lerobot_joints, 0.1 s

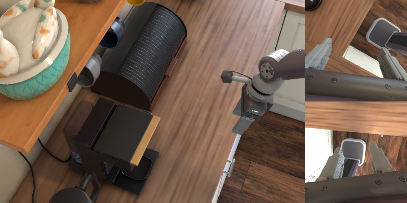R joints 13 5 -4 132 21 39 138, 377 -211 349, 23 18 -96, 25 -96 -12, 53. L joints 19 10 -6 128 25 48 75, 377 222 352, 15 -28 -95, -94 -35 -5, 94. Torso joints 918. Camera 308 438 1382, 25 -50 -83, -92 -40 -4
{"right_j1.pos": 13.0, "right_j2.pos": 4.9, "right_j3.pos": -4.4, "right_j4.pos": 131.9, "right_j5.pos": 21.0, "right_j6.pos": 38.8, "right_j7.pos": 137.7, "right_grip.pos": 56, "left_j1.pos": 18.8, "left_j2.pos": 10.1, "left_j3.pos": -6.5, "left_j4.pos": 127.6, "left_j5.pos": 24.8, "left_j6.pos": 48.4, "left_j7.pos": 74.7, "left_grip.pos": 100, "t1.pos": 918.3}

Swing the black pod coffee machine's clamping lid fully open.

{"right_j1.pos": 4.8, "right_j2.pos": 8.4, "right_j3.pos": -3.7, "right_j4.pos": 129.3, "right_j5.pos": 11.4, "right_j6.pos": 31.6, "right_j7.pos": 150.0, "right_grip.pos": 14, "left_j1.pos": 18.8, "left_j2.pos": 10.1, "left_j3.pos": -6.5, "left_j4.pos": 127.5, "left_j5.pos": 24.8, "left_j6.pos": 48.4, "left_j7.pos": 74.7, "left_grip.pos": 100, "t1.pos": 918.3}
